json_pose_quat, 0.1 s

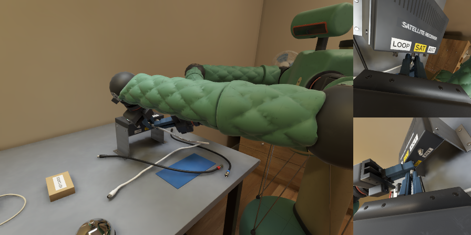R 727 323 127, 94 -9 -31, -32 -52 -79, 6. L 761 311 125, -19 -61 -77, -48 -63 61, 12. Camera 581 975 383, 11 -94 -32, -99 -12 2
{"right": {"position": [0.727, 0.323, 0.127], "rotation": [0.251, -0.695, 0.418, -0.529], "gripper": 0.006}, "left": {"position": [0.761, 0.311, 0.125], "rotation": [0.337, 0.902, -0.268, -0.002], "gripper": 0.012}}

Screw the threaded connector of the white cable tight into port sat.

{"right": {"position": [0.728, 0.322, 0.127], "rotation": [0.251, -0.693, 0.419, -0.530], "gripper": 0.000}, "left": {"position": [0.761, 0.310, 0.126], "rotation": [0.269, 0.920, -0.285, 0.022], "gripper": 0.000}}
